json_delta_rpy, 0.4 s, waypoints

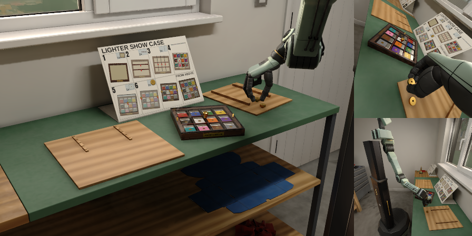R 130 -560 72, 0 0 -100, 100 0 0, 16, tips 20 37 149, 30 73 150, 8 72 150, -13 52 68. Base. Camera 339 965 629, 7 -91 -40, -100 -8 1

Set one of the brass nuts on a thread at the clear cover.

{"arm": {"position": {"x": 0.0, "y": -0.4, "z": 15.5}, "rotation": {"roll": 0.1, "pitch": 0.0, "yaw": 0.0}, "grip": 0.02, "thumb": {"thumb_x": 0.0, "thumb_y": 2.8, "thumb_z": -1.0}, "index": {"index_x": 0.0, "index_y": -1.0, "index_z": -1.0}, "middle": {"middle_x": 0.0, "middle_y": -2.0, "middle_z": -1.0}, "ring": {"ring_x": 0.0, "ring_y": -0.8, "ring_z": 2.0}}, "base": {"forward": 0.1, "left": 0.1, "turn_left": 0.0}}
